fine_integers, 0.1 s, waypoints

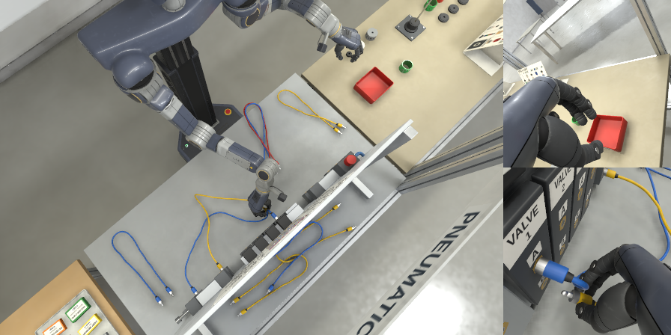R 622 -147 913, 39 16 -91, 0 -98 -17, 9, tips 12 35 124, 24 56 125, 7 60 125, -10 43 56, -22 42 51. L 410 452 1151, 17 13 -98, -77 -60 -21, 27, tips 15 -26 124, 23 -68 125, 6 -68 125, -10 -40 66, -22 -39 60. Base. Camera 672 -278 2173, -18 16 -97, 67 74 0
62162,-14703,91282,-29101,514,-5932,883,1207,3454,12407,2413,5650,12544,727,6026,12512,-1038,4281,5583,-2189,4164,5065,41006,45185,115138,-26482,13021,-1405,2715,1488,-2583,12413,2334,-6796,12531,636,-6799,12518,-966,-4048,6571,-2157,-3929,6000,0,0,0

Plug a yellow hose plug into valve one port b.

62379,-14744,91322,-29096,478,-5904,0,1770,6055,11391,2152,4473,12095,577,4852,11961,-1060,4312,5565,-2149,4161,5060,41068,45140,115149,-26481,13022,-1403,2685,1527,-2585,12382,2348,-6855,12498,633,-6877,12484,-967,-4055,6565,-2119,-3932,5914,85,3,0
